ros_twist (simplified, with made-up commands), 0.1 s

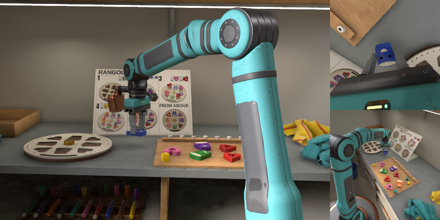R 426 572 65, 1 -1 -100, -99 10 -1, 48. Camera -779 -64 404, 90 39 -19, 40 -92 2

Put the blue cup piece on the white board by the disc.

twist: {linear: {x: -0.049, y: 0.167, z: 0.000}, angular: {x: 0.01, y: -0.01, z: 1.44}}
gripper: {position: 0.038}
